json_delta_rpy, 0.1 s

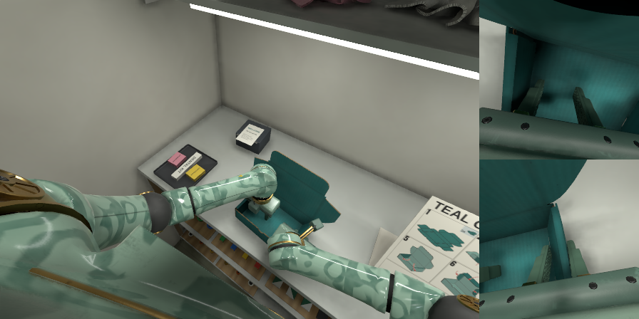R 396 -2 881, 60 -13 -79, -22 -98 -1, 26. L 419 147 865, 8 -2 -100, -20 -98 1, 48. Base. Camera 86 39 1551, 56 32 -76, 50 -87 0

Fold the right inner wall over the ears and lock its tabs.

{"right": {"position": {"x": -0.4, "y": -1.2, "z": 0.6}, "rotation": {"roll": 0.2, "pitch": 0.0, "yaw": 0.1}, "grip": 0.15}, "left": {"grip": 0.43}}
